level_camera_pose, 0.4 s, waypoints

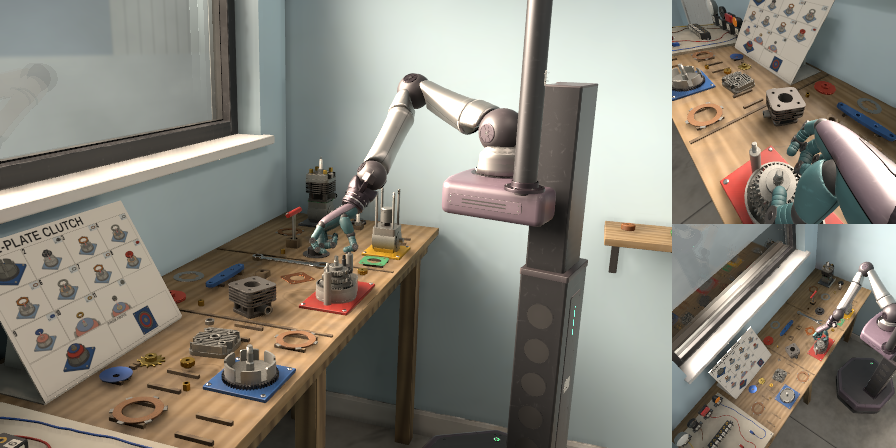R 4 505 1575, 9 87 -48, -99 2 -15, 25, tips 16 20 106, 17 75 108, 6 43 74, -10 40 63, -22 39 59. Base. Camera 618, 0 26 97, 100 -1 0
R501626644509587452401502485025t500500500i500500500m500500500r500500500l500500500 B500500500

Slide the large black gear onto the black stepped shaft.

R496620681480594474402480506025i500499500r500500503
